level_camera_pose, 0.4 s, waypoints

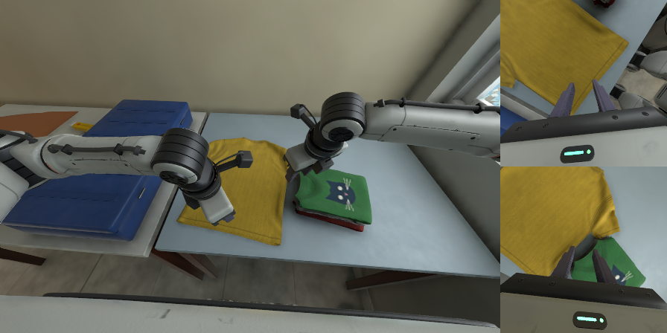R 142 402 307, -2 96 29, 92 -10 38, 45. L -69 418 202, 9 98 18, 51 11 -85, 45. Base. Head 3 50. Camera 1313, 0 76 64, 100 0 0
R536601327498596529592490538045 L483605301509598518551511415045 B500500500 E500500

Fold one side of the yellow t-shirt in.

R543602341504597524600497493042 L499607296503599512578506437042 E500499
